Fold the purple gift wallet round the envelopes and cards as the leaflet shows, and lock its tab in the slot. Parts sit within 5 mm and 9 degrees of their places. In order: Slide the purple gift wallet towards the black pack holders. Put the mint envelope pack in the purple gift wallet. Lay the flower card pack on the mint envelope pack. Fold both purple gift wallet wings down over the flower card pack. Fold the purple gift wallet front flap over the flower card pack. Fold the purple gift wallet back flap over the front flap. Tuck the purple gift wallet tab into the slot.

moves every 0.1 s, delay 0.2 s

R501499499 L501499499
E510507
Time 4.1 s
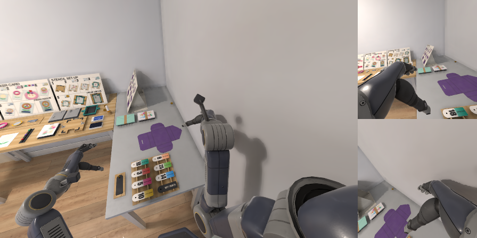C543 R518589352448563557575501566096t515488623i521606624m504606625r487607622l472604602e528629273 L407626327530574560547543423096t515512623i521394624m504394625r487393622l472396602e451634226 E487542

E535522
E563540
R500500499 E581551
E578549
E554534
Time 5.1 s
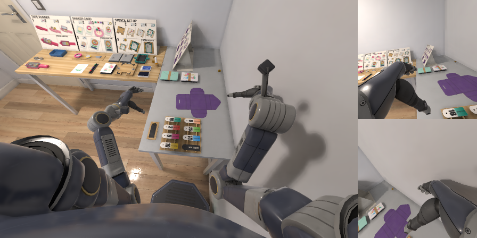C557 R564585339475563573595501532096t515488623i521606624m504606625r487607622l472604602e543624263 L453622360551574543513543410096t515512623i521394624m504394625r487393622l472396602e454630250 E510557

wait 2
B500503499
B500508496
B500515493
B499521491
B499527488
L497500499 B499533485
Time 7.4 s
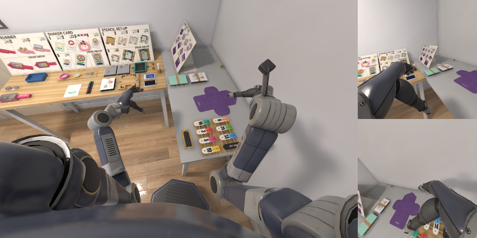C557 R564585340475563573595501532096t515488623i521606624m504606625r487607622l472604602e540624263 L453622360551574543513543410096t515512623i521394624m504394625r487393622l472396602e450630251 E510557

B499562472
B500559473
B500557474
R502500499 B499553476
B499548479
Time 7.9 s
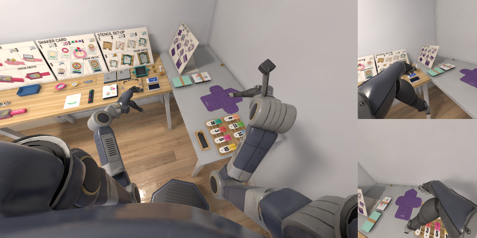C557 R564585340475563573595501532096t515488623i521606624m504606625r487607622l472604602e540624263 L453622360551574543513543410096t515512623i521394624m504394625r487393622l472396602e451630251 E510557

B499543481
B499538483
B499532485
B500527488
B500521491
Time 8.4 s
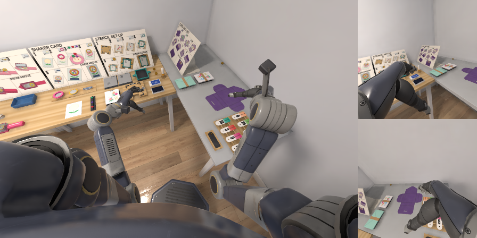C557 R565585339475563573595501532096t515488623i521606624m504606625r487607622l472604602e542624263 L453622360551574543513543410096t515512623i521394624m504394625r487393622l472396602e453630250 E510557

B500514494
B499508496
B500504497
B503505494
B508510486
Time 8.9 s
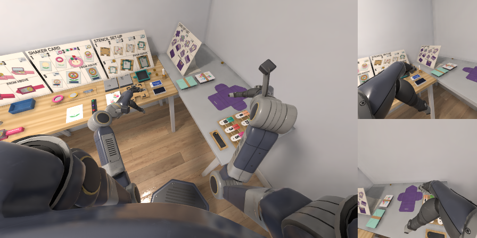C557 R565585339475563573595501532096t515488623i521606624m504606625r487607622l472604602e543624263 L453622359551574543513542410096t515512623i521394624m504394625r487393622l472396602e454630250 E510557

B514517477
B519523469
B523529461
B527534454
B531539448
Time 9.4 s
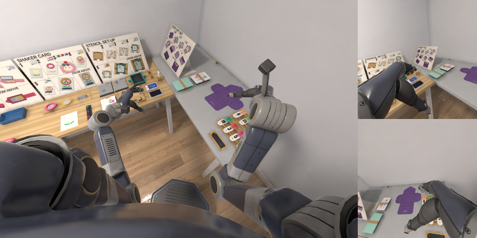C557 R564585340475563573595502532096t515488623i521606624m504606625r487607622l472604602e541624265 L453622360551575543513543411096t515512623i521394624m504394625r487393622l472396602e452630253 E510557

B534543442
B538546437
B541548433
B543550430
B544552428
